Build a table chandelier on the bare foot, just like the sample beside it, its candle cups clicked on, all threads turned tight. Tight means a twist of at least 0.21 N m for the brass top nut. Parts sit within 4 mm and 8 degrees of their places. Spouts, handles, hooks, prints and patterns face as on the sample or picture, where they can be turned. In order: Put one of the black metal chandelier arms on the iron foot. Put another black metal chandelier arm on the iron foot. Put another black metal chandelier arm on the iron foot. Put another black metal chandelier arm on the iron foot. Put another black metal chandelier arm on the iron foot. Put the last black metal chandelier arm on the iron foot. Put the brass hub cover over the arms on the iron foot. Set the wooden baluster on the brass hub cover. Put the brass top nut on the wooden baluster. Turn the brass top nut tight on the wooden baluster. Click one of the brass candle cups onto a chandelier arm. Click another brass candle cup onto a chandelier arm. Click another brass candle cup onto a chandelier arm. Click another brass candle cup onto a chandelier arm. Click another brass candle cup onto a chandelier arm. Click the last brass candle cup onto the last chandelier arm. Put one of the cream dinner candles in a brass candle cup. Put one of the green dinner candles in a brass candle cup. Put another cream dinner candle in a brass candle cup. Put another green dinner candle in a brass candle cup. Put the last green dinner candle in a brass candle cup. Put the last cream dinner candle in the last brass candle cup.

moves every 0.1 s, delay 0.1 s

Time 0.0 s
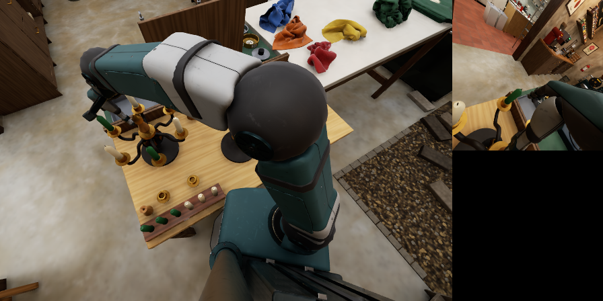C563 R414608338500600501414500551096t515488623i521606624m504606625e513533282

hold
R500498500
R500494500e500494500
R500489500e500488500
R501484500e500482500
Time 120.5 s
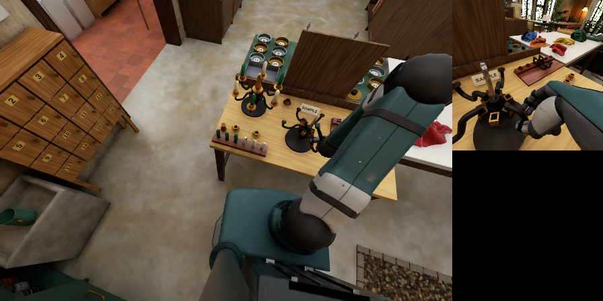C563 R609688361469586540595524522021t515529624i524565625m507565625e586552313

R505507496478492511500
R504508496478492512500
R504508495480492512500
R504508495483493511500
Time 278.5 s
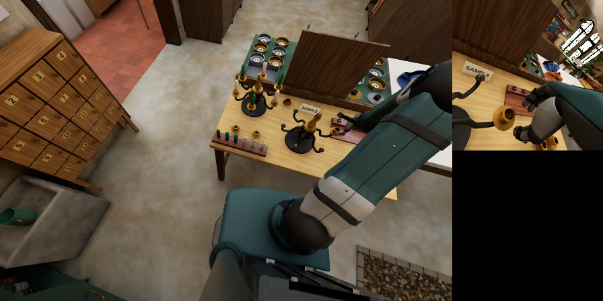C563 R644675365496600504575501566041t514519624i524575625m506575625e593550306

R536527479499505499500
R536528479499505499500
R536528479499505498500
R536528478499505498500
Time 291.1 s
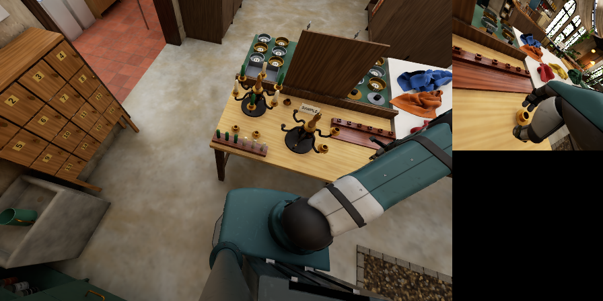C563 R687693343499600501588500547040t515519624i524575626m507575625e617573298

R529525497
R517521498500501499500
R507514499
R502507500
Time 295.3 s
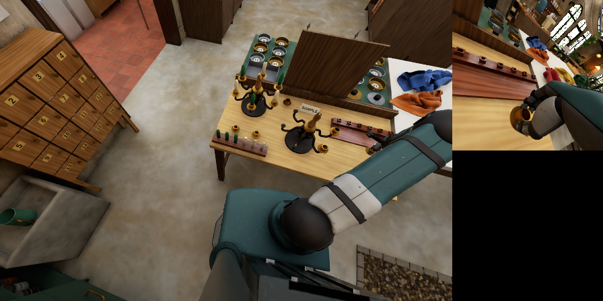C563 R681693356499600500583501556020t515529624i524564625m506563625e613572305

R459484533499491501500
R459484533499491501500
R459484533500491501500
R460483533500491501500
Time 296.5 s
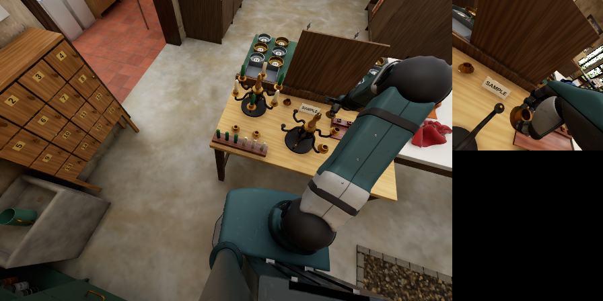C563 R629672396498600497553504585020t515529624i524564625m506564625e585556318

R482492515500496501500
R489496508
R495499503
hold
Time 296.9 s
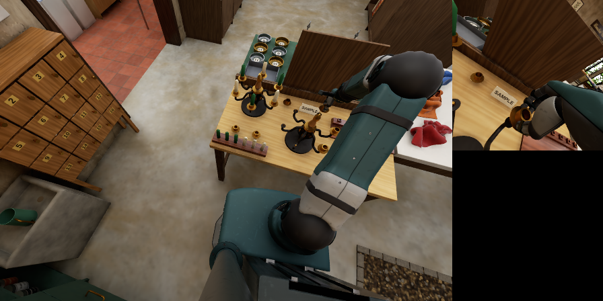C563 R624670400497600497550504586020t515529624i524564625m506564625e582555319

hold
hold
Rt503518495i498489497
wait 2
R500503500
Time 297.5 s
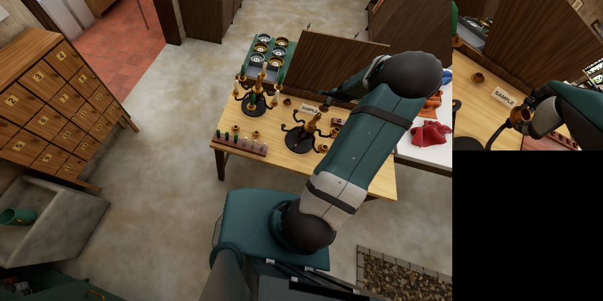C563 R624670400497600497550504586020t516528624i524564625m506563625e582555319

R500507500501501500500
R500512500
R500514499501501500500
R500513499501502500500
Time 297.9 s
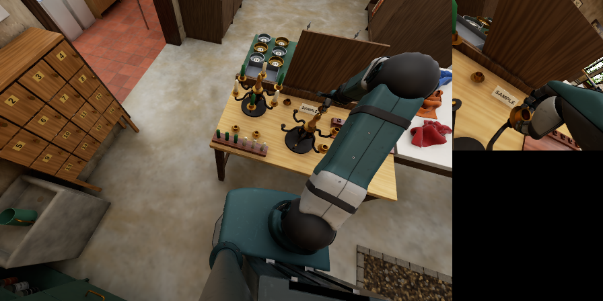C563 R624674400497600498551503586020t516528624i524564625m506563625e583558321

R500509500
R500504500501501500500
hold
hold
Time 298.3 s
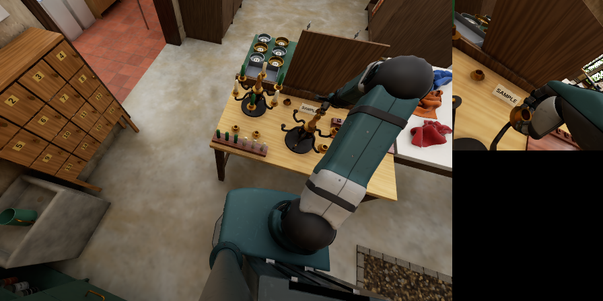C563 R624677400497600499553502585020t516528624i524564625m506563625e584559322

hold
R500503500
R500506500
R500508500
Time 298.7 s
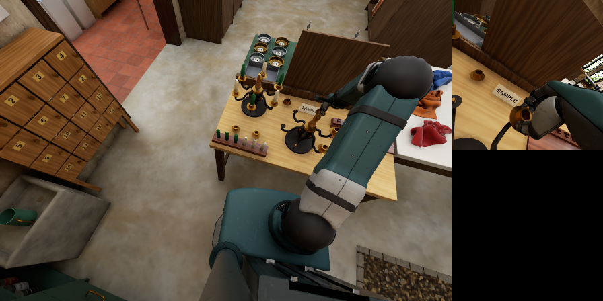C563 R624678400497600500553502585020t516528624i524564625m506563625e584560322

R499512500
R500515500
R500516499t501520494i498491497
R499514498
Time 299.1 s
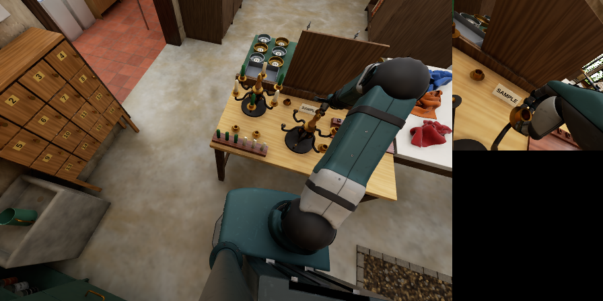C563 R624679401497600500553502585020t516528624i524564625m506563624e585561324

R500515499
hold
hold
R500510499
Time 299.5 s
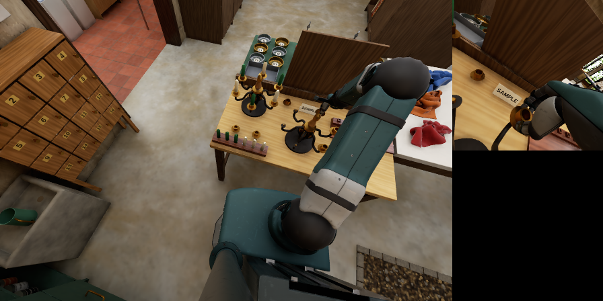C563 R624678401496600500553502585020t515528624i524564625m506563624e585561324

R500504499
R500498499
R500493499
R500493499
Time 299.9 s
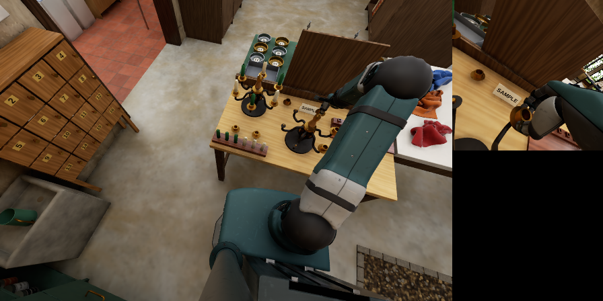C564 R623677400496600499553503585020t515528624i524564625m506563625e584559322

hold
hold
hold
hold
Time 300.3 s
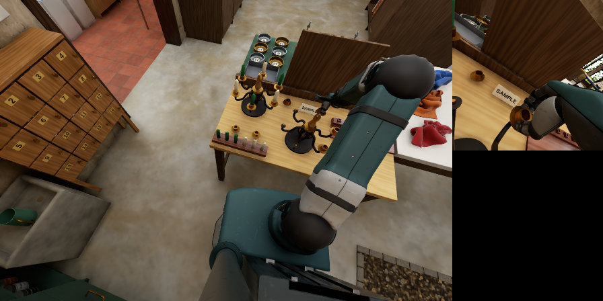C563 R624676400497600500553502585020t515528624i524564625m506563625e584559322

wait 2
R500502500
R500504500
R500504500
hold
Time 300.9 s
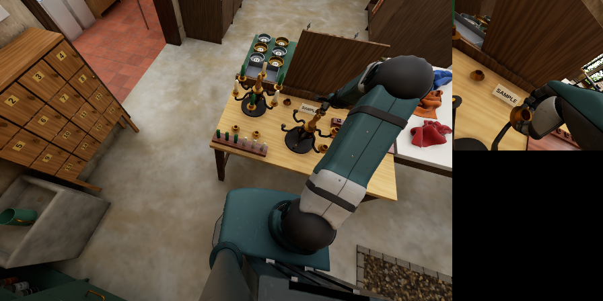C563 R624678400497600500553502585020t515528624i524564625m506563625e584559322

R500500500
hold
Rt501515496i499493498m500494498
Rt500505499i500497499m500498499
R500501500t500499500i500501500m500501500
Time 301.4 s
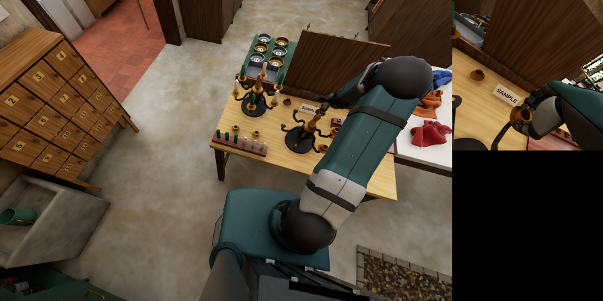C563 R624678400497600499553502585021t515528624i524565625m506564625e584559322

R500500500t500497500i500503500m500503500
R500498500t500495500i500505500m500505500
R499494500t500491500i499509500m500510500
R499490500t500494500i500507500m500508500
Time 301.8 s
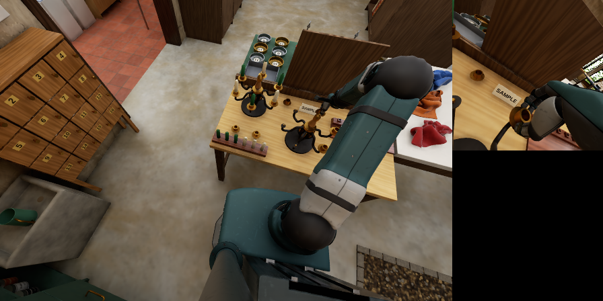C563 R624677400497600499553502585033t515522624i524571625m506570625e584559322

R498485504500499500500i500504500
R495482509500498500500
R488490518500496500500
R482501528500494500500
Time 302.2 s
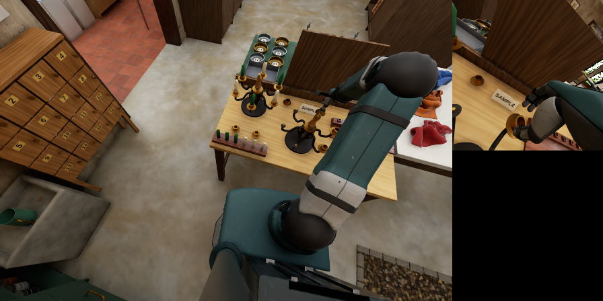C563 R621671404497600499550502587040t515519624i524574625m506575625e581557322

R479511535500493499500
R476517539500493499500
R475519540501493499500
R475520540501493499500
